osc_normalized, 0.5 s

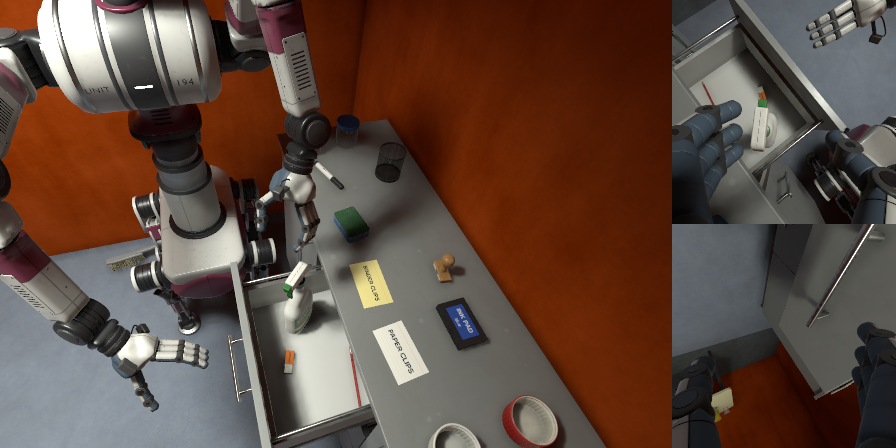R 648 -66 150, 47 56 -68, -32 83 47, 126, tips 0 -76 145, 23 74 146, 0 75 146, -23 74 146. L 485 216 387, 37 -33 -86, -67 -74 0, 78, tips 0 49 144, 23 -47 146, 0 -47 146, -23 -47 146. Camera 973 129 1026, -58 25 -77, 31 95 8

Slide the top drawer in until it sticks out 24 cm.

done
